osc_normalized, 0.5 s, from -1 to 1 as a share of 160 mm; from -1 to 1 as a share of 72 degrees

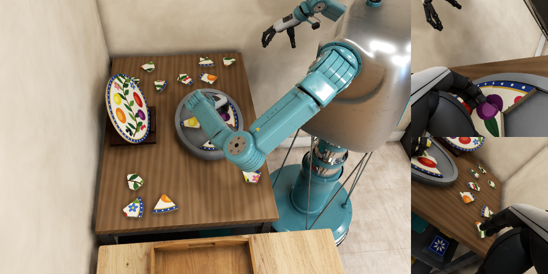R 366 -165 153, 0 0 -100, 85 52 0, 96, tips 15 -12 123, 21 106 124, 4 106 125. L 396 219 44, 0 -12 -99, -8 99 -12, 58, tips 15 -6 125, 24 -78 125, 6 -80 125. Base. Camera -90 1035 1107, 35 -52 -78, -82 -57 2

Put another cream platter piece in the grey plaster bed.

[0.000, 0.000, 0.000, 0.000, 0.000, 0.000, -1.00, 0.000, 0.000, 0.000, 0.000, 0.000, 0.000, 0.000, 0.000, 0.000, 0.004, 0.049, 0.138, 0.005, 0.004, 0.035, -0.47, -0.001, 0.067, 0.000, 0.001, -0.061, 0.001, 0.001, -0.060, 0.002, 0.000, 0.000, 0.000]
